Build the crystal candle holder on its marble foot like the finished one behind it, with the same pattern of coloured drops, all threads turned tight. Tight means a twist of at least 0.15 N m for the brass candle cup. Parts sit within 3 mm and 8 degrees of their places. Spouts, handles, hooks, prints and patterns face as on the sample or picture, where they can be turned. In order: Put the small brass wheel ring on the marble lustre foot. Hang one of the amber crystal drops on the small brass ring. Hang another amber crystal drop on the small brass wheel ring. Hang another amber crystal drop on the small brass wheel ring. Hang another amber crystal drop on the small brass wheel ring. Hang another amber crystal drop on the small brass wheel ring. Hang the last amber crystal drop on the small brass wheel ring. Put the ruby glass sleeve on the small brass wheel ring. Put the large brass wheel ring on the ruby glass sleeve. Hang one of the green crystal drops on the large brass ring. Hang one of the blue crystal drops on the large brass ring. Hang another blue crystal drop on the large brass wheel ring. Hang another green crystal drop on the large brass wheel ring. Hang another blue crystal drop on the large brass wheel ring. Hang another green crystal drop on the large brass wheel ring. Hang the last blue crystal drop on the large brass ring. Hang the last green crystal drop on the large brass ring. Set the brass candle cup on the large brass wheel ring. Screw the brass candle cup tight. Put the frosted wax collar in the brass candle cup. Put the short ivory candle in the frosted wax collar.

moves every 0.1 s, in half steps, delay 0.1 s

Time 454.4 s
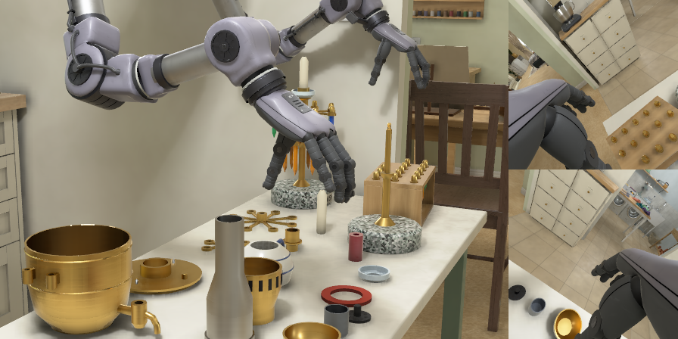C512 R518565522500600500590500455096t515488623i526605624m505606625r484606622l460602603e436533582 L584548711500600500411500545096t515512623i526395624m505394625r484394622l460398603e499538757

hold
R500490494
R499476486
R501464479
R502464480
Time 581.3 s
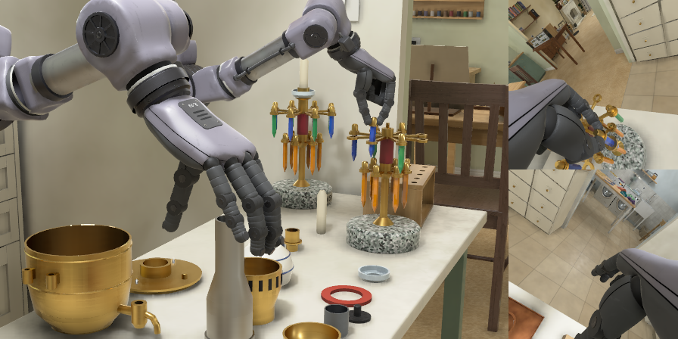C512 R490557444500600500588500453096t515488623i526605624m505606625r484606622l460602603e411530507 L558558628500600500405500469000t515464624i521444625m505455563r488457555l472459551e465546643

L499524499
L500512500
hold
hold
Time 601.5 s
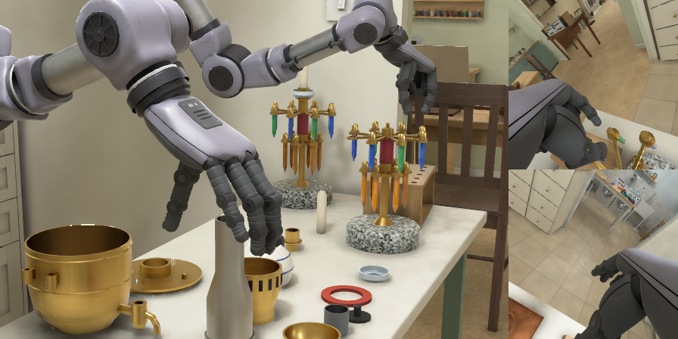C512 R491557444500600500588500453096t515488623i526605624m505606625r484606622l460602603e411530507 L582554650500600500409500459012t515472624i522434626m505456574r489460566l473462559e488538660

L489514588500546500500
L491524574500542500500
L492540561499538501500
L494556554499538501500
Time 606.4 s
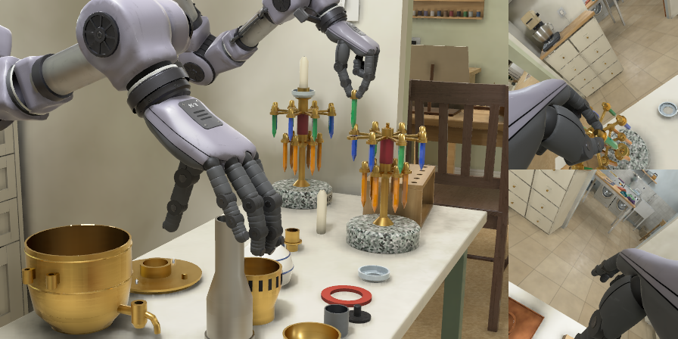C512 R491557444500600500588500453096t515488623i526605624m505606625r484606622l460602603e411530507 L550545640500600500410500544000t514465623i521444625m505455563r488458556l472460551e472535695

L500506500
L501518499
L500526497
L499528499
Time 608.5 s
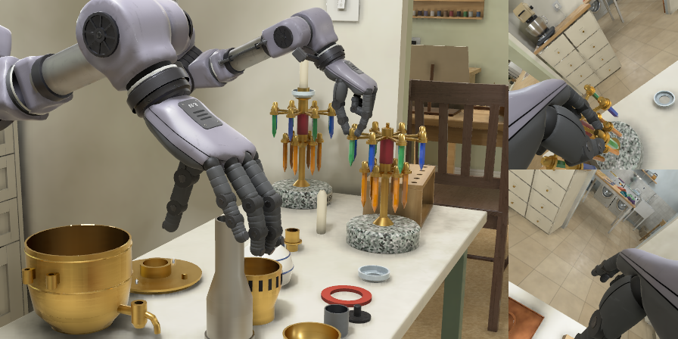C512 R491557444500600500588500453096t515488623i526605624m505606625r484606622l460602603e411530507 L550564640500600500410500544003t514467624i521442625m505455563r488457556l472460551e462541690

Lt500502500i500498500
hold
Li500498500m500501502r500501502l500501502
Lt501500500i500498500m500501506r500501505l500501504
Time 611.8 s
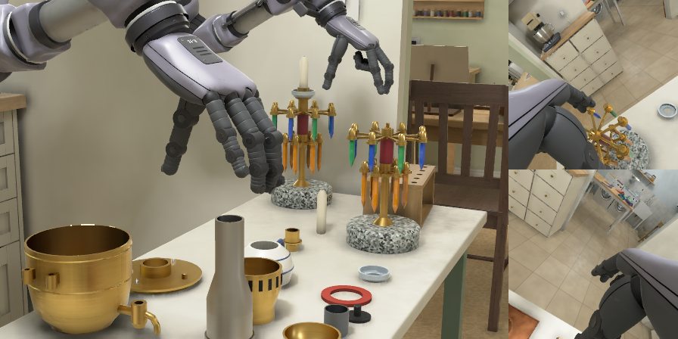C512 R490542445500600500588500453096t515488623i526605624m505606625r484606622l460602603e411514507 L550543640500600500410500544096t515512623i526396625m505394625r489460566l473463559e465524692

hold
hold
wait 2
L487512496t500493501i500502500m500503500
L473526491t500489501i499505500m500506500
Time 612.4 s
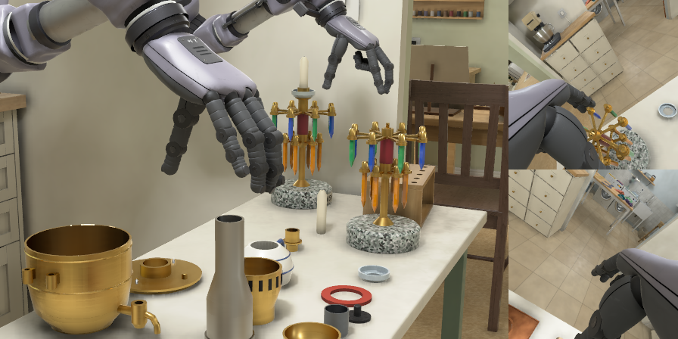C512 R491542445500600500588500453096t515488623i526605624m505606625r484606622l460602603e411515507 L550543640500600500410500544096t515512623i526396625m505394625r489460566l473463559e465524692

L456546486t500487501i499508500m500509500
L444560481t500488500i499507499m500510500
L435570478t500489500m500511500
L431576477t500489500i500505499m500511500
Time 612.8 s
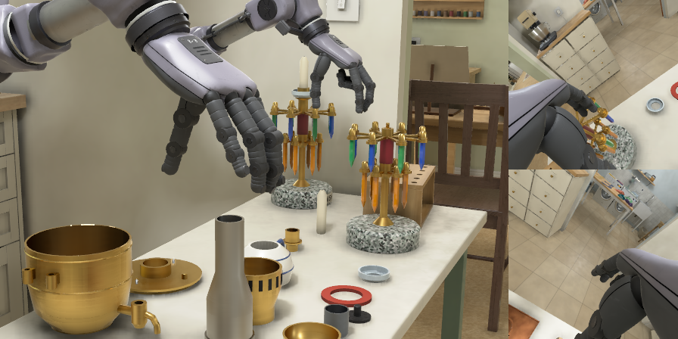C512 R491542445500600500588500453096t515488623i526605624m505606625r484606622l460602603e411515507 L540553636500600500410500544075t515497624i525408626m505405625r489460566l473463559e453528686

L437578480t500489500i499507500m500511500
L441582481t500494500i499509500m500511500
L451588485t500496500i499510500m500511500
L460592487t500497500i499510500m500505500
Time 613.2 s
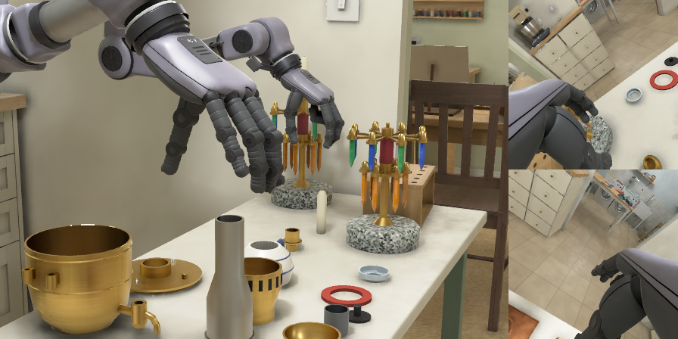C512 R490542444500600500588500453096t515488623i526605624m505606625r484606622l460602603e411515507 L527570632500600500410500544053t515486624i524416626m505419625r489460566l473463559e432531674

L468600490i500504500m500504500
L477602492t500501500m500501500
L489594498501502499500t500496500i500502500m500504500r500500499l500500499
L496588499t499500500i500502500m500501500r500500501l500500501
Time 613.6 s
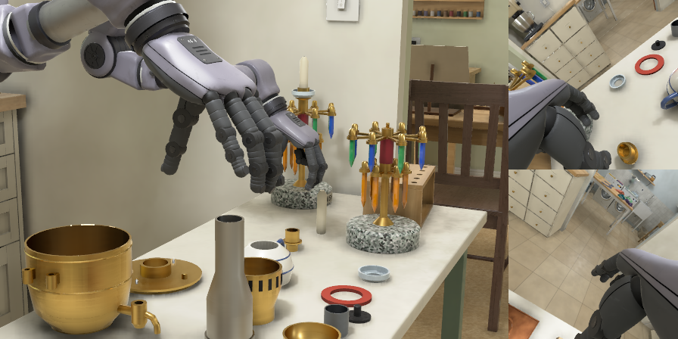C512 R491542445500600500588500453096t515488623i526605624m505606625r484606622l460602603e411515507 L521592631500600500410500545046t515484624i523422626m505424625r489460566l473463559e424530668

L500568500t500498500m500501500r500500501l500500501
L500546500m500499500r500500501l500500501
L500522500
hold
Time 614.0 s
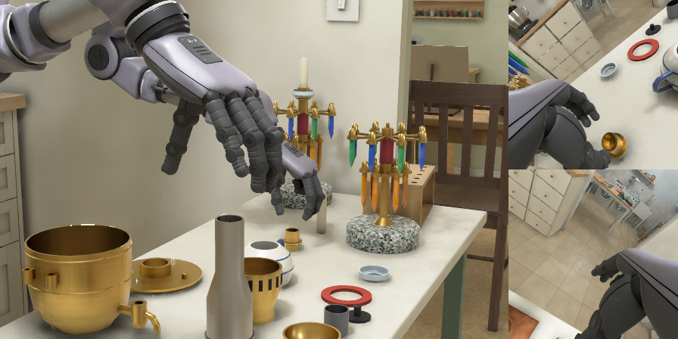C512 R491542445500600500588500453096t515488623i526605624m505606625r484606622l460602603e411515507 L520605630500600501411500545043t515482624i523424626m505425625r489460567l473463560e426531666

hold
hold
L497514500
L496528499
L497534497
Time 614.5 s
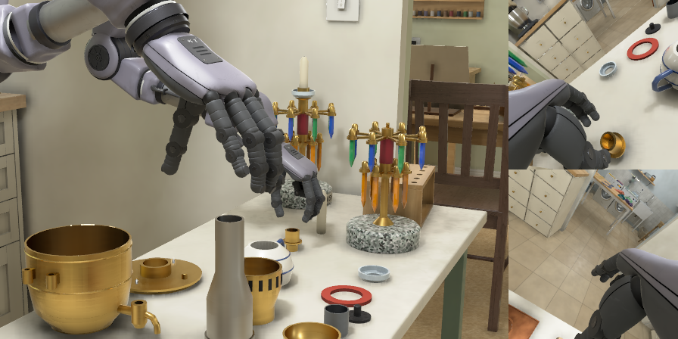C512 R491542445500600500588500453096t515488623i526605624m505606625r484606622l460602603e411515507 L520606630500600500411500545043t515482624i523424626m505424625r489460567l473463560e427531666

L499532499t500499500i500503500m500502500
L500528500500498500500t500495500i499506500m500505500
L499524501i499506500
L500512500t500496500i499506500m500505500
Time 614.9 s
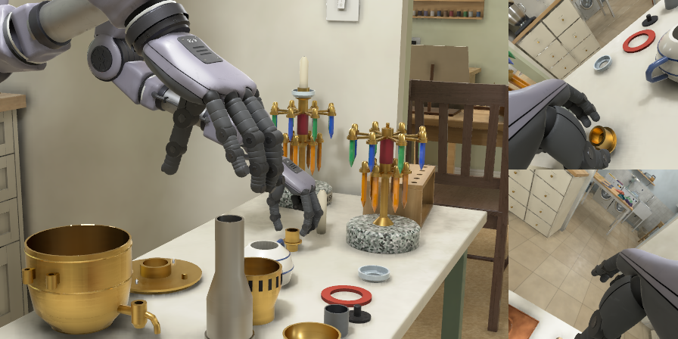C512 R491542445500600500588500453096t515488623i526605624m505606625r484606622l460602603e411515507 L520613630500600500411500545039t515481624i523427626m505426625r489460567l473463560e429532664

Lt500496500i499506500m500505500
Lt500496500i499506500m500505500
L500500500t500496500i499507500m500505500
Lt500496500i500501499m500505500
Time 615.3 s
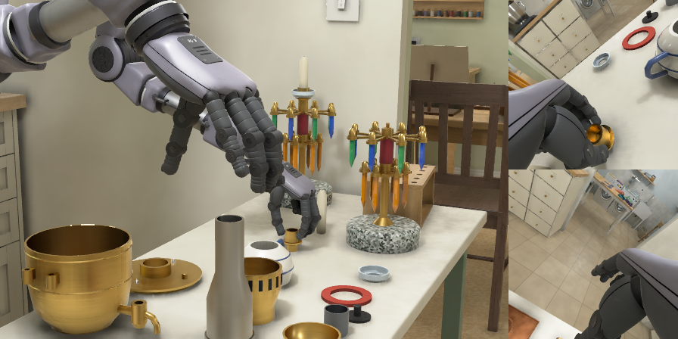C512 R491542445500600500588500453096t515488623i526605624m505606625r484606622l460602603e411515507 L520614630500600500410500544027t515476624i522434626m505433625r489460567l473463560e429532664

Lt500501500i500500499m500505500
Lt500498500i500504499m500501500
Lt501492498i499508499m500503498r500500498l500500499
Lt501486496i499509498m500505497r500500497l500500497
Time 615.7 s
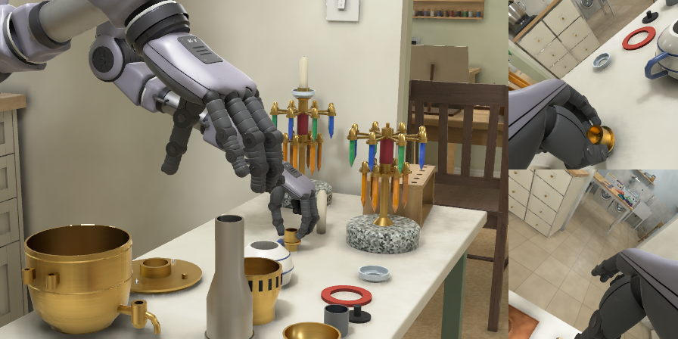C512 R491542445500600500588500453096t515488623i526605624m505606625r484606622l460602603e411515507 L520614630500600500410500544025t515476625i522436625m505436626r489460567l473463560e429532664

hold
L500498500t501486497i499508498r500500497l500500497
L500484500r500500497l500500498
L501462499m500505498l500500498
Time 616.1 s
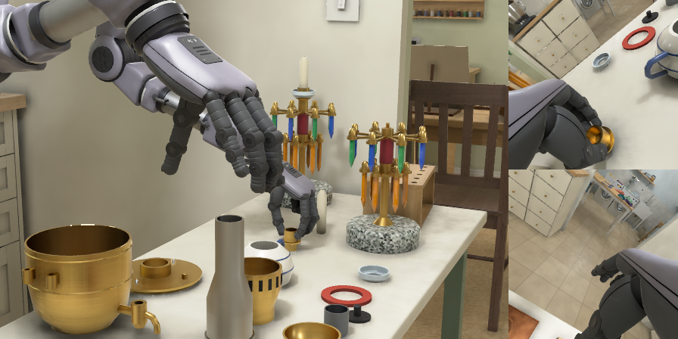C512 R491542445500600500588500453096t515488623i526605624m505606625r484606622l460602603e411515507 L520614630500600500410500544022t515474624i522438626m505437625r489460563l473463557e429532664

L501434499i499509497r500500497l500500498
L500412500t502485496m500506498l500500498
L501394501t502483496i499510497m500507498r500499497l500499498
L501390501t503482495i499510497r500499497l500499498
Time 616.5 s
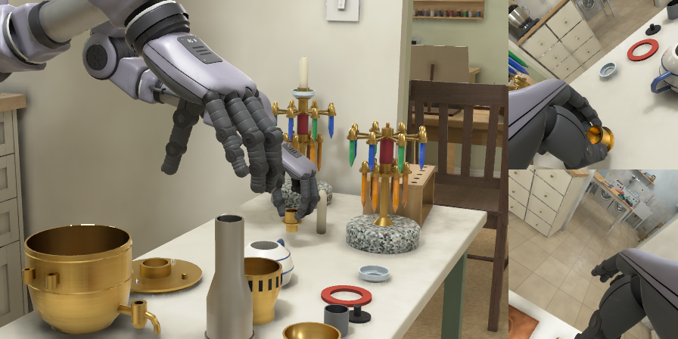C512 R490542444500600500588500453096t515488623i526605624m505606625r484606622l460602603e411515507 L520602630500600500410500544022t514474624i522438626m505437625r489460560l473463554e425531666

L501388499m500507497l500499498
L500390500i499511497r500499498l500499498
L503392500
L509396503
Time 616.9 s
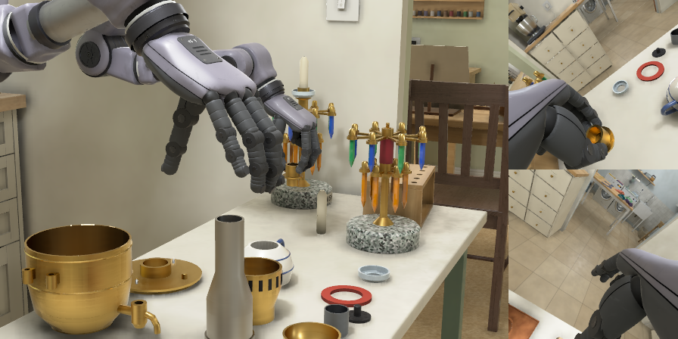C512 R490542444500600500588500453096t515488623i526605624m505606625r484606622l460602603e411515507 L520578630500600500410500544021t515474624i522437626m505437625r488459557l473461552e422530667

L520400505
L534412510
L550428514
L563444517
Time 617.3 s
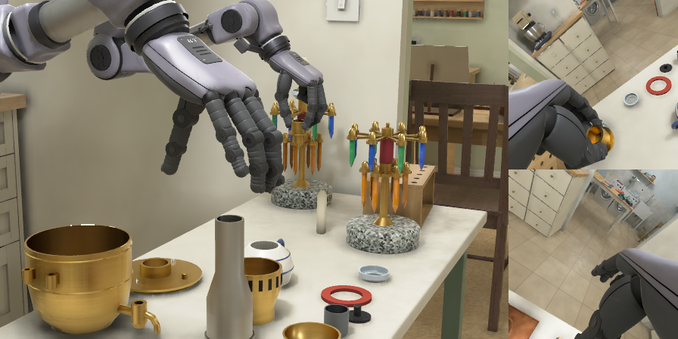C512 R490542444500600500588500453096t515488623i526605624m505606625r484606622l460602603e411515507 L523557631500600500410500544021t515474624i522438626m505437625r488458556l472461551e429531669

L574466520
L584480524
L597490527
L604494531499500499500
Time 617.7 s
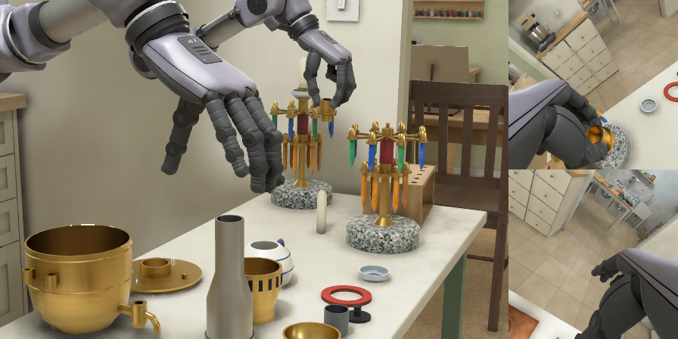C512 R490542444500600500588500453096t515488623i526605624m505606625r484606622l460602603e411515507 L539549635500600501410500544021t515474624i522438626m505437625r488458556l472461551e451530682

L606498530
L599500529
L576500521
L550500514
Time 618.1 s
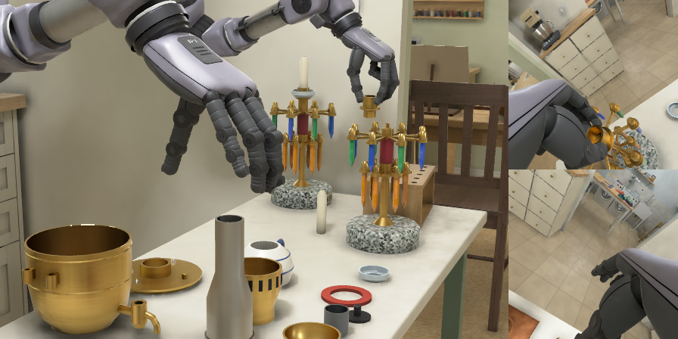C512 R491542445500600500588500453096t515488623i526605624m505606625r484606622l460602603e411515507 L561548641500600500410500544021t515474624i522438626m505437625r488458556l472461551e470523689

L524500506
hold
L500500500
hold
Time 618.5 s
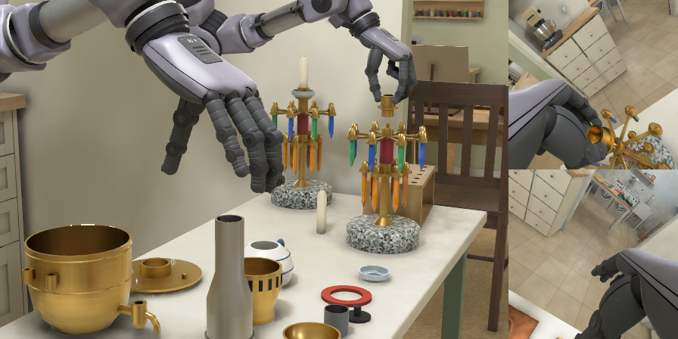C512 R491542445500600500588500453096t515488623i526605624m505606625r484606622l460602603e411515507 L568548643500600500410500545021t515474624i522438626m505437625r488458556l472461551e476521689

hold
L500504500496500504500
L501510499493500507500
L503512500490500507500
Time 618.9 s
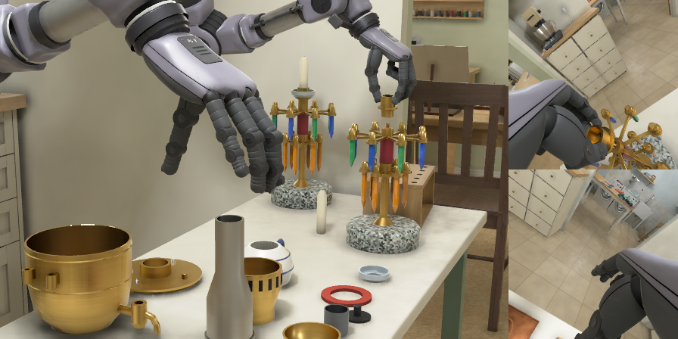C512 R490542444500600500588500453096t515488623i526605624m505606625r484606622l460602603e411515507 L567549643499600499410500545021t515474624i522438626m505437625r488458556l472461551e476521689

L501510499492500506500
L501510501495500506500i499512496m500506498r500499500l500499499
L501510501496500504500
L501510501
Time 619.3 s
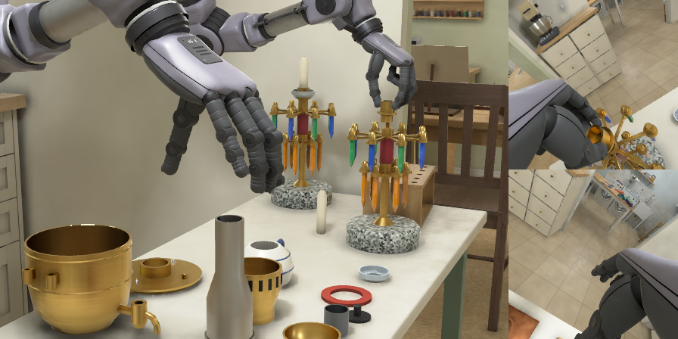C512 R490542445500600500588500453096t515488623i526605624m505606625r484606622l460602603e411515507 L568551643494600494411497545021t515474624i522438626m505437625r488458556l472461551e477520691

L499514501
L499500499
L497498500
hold
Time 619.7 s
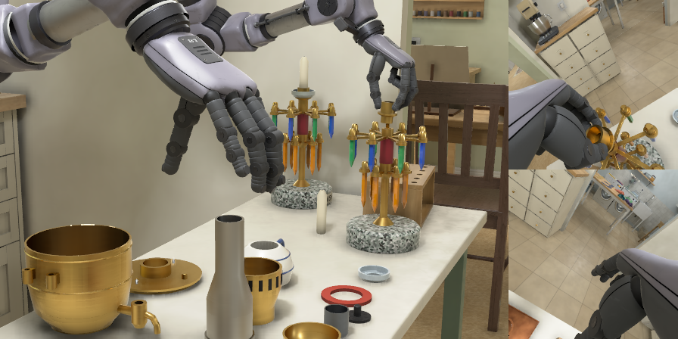C512 R491542445500600500588500453096t515488623i526605624m505606625r484606622l460602603e411514507 L568551643493599492411497545021t515474624i522438626m505437625r488457556l472460550e477520691

hold
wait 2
L500498500
L500496500
L500496500501500499500
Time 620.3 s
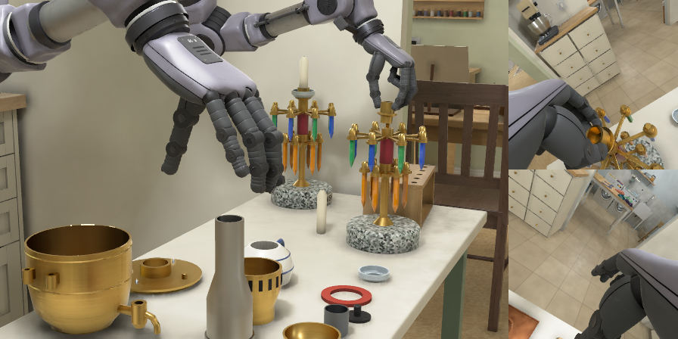C512 R491542445500600500588500453096t515488623i526605624m505606625r484606622l460602603e411515507 L568551643493599493411497545021t515474624i522438626m505437625r488457556l472460550e477520691

L501496499
L501498499501500499500
hold
hold
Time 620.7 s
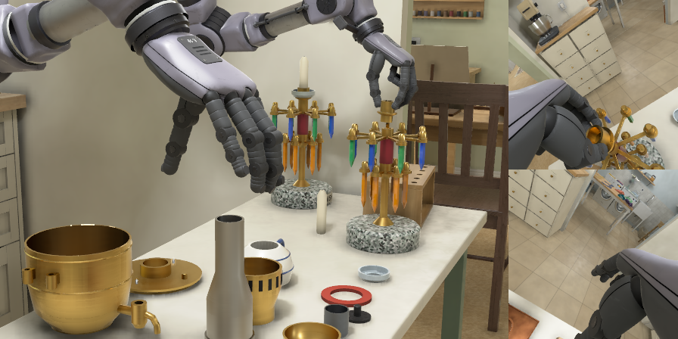C512 R491542444500600500588500453096t515488623i526605624m505606625r484606622l460602603e411515507 L568551643494600493411498545021t515474624i522438626m505437625r488457556l472460550e477520691

L500500500
L500504500
L500510500
L500512500
L500514500
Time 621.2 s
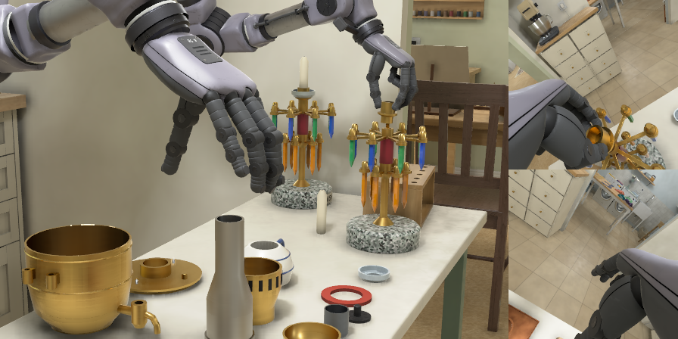C512 R491542445500600500588500453096t515488623i526605624m505606625r484606622l460602603e411515507 L568552643494600493411498545021t515474624i522438626m505437625r488457556l472460550e477520690

L500498500
L497498500m500504499
hold
hold
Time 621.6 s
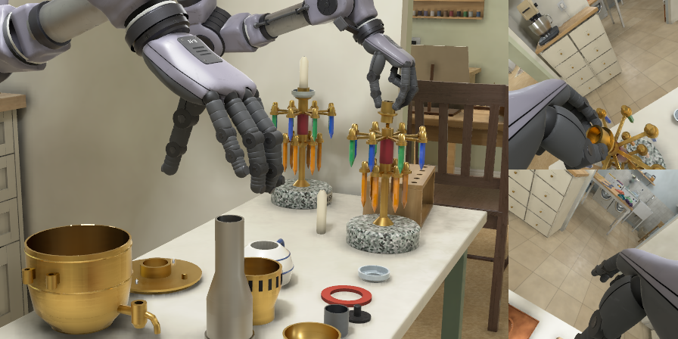C512 R491542445500600500588500453096t515488623i526605624m505606625r484606622l460602603e411515507 L568551643494600494411498545021t515474624i522438626m505437625r488457556l472460550e477520690

hold
hold
L500498500
L500494500
L500494500500502497500
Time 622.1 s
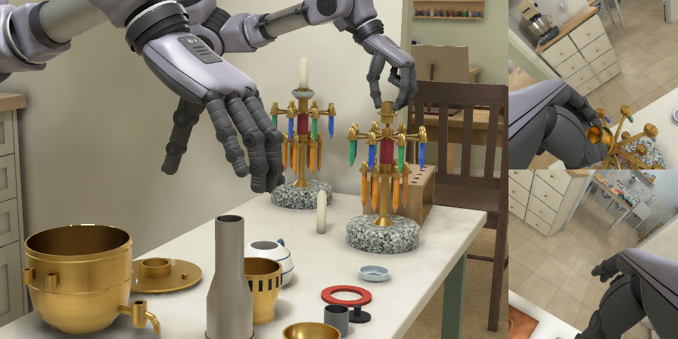C512 R491542445500600500588500453096t515488623i526605624m505606625r484606622l460602603e411515507 L568551643494600494411498545021t515474624i522438626m505437625r488457556l472460550e477520690

L500496500
hold
hold
L500500500
L500504500
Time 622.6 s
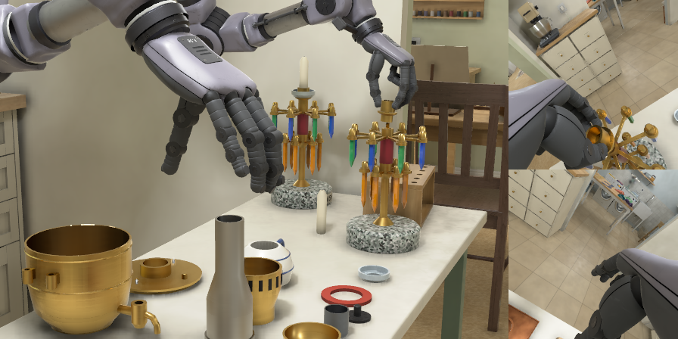C512 R491542444500600500588500453096t515488623i526605624m505606625r484606622l460602603e411515507 L568551643495600494411499545021t515474624i522438626m505437625r488457556l472460550e477520691

L500510500
L500512500500498500500
L499514501
L499500501500500500500
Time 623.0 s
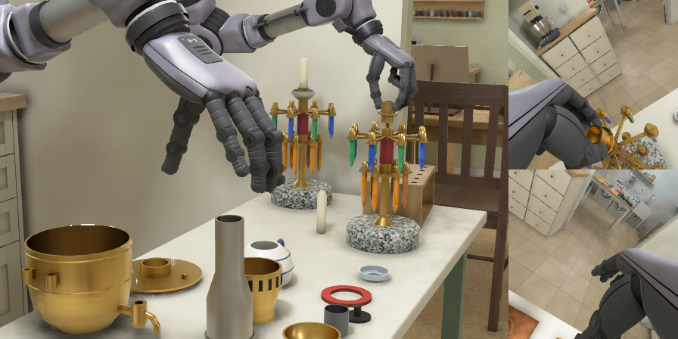C512 R491542445500600500588500453096t515488623i526605624m505606625r484606622l460602603e411514507 L568552642496600493411499545021t515474624i522438626m505437625r488457556l472460550e476521690

L497498500
hold
hold
hold
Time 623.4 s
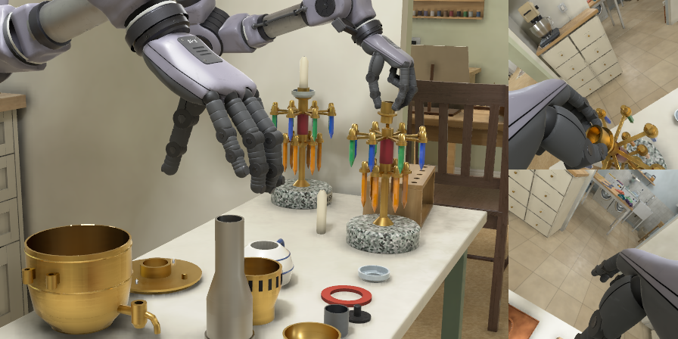C512 R491542445500600500588500453096t515488623i526605624m505606625r484606622l460602603e411515507 L568551643496600493411499545021t515474624i522438626m505437625r488457556l472460550e476521691

hold
hold
L500502500
L500504500
hold
L500504500
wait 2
L499500501
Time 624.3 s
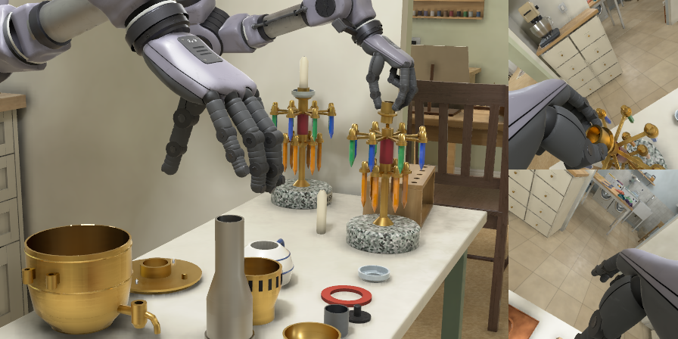C512 R491542445500600500588500453096t515488623i526605624m505606625r484606622l460602603e411515507 L568552643496600493411499545021t515474624i522438626m505437625r488457556l472460550e476521691

hold
L500500500
L501498499
L504500498
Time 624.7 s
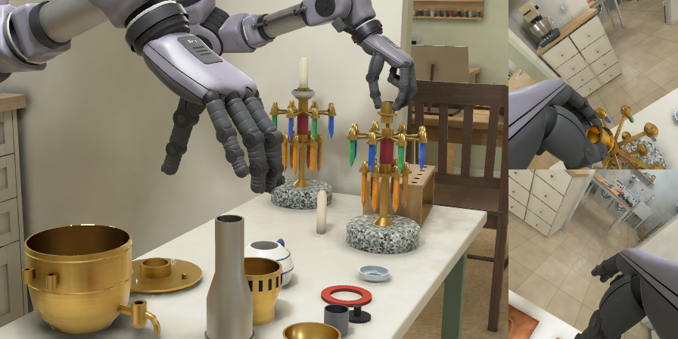C512 R491542445500600500588500453096t515488623i526605624m505606625r484606622l460602603e411515507 L568551643496600493411499545021t515474624i522438626m505437625r488457556l472460550e476520691

L503504500
L500504500
L497504500
hold
